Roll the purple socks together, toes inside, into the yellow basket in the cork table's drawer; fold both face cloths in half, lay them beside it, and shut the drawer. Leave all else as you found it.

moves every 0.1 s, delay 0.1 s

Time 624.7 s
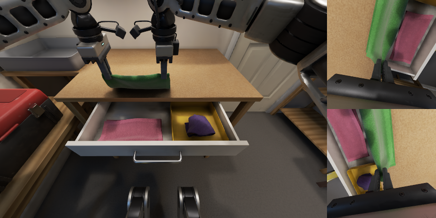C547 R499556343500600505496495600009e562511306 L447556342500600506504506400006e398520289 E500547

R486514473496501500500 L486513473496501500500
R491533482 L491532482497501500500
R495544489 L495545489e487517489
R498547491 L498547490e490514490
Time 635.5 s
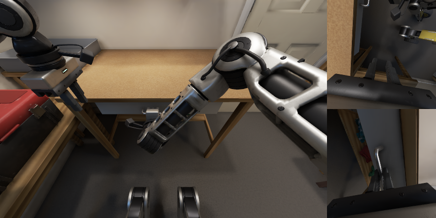C547 R490601339498544590499410544010e539526307 L436562311500600500502500400026e380526269 E500547

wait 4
R498498507
R498498509
R498498512
R498498513
R498498513
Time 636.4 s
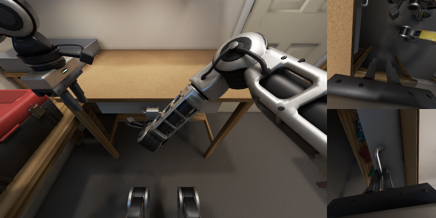C547 R489601340498544590499410544010e539526307 L436562311500600500502500400026e380526269 E500547

R498498513
R498498513
R498498513
R498498513
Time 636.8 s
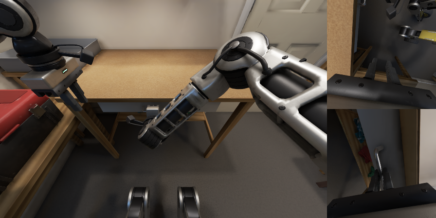C547 R489601343498544590499410544010e540526307 L436562311500600500502500400026e380526269 E500547

R498498513
R498498512
R498498512
R498498513
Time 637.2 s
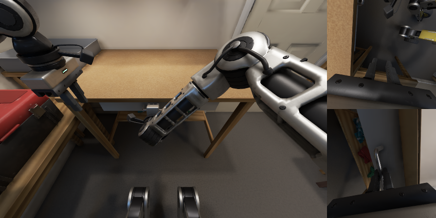C547 R489601345498544590499410544010e540526307 L436562311500600500502500400026e380526269 E500547

R498498514
R498498515
R498497515503500500500
R500501500500500500500
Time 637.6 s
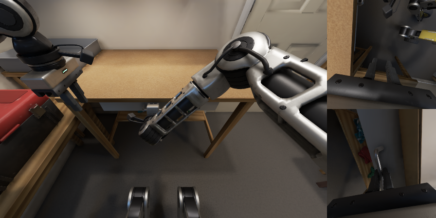C547 R489601345498544590499410544010e540526307 L436562311500600500502500400026e380526269 E500547

hold
hold
hold
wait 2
R500500500499500500519
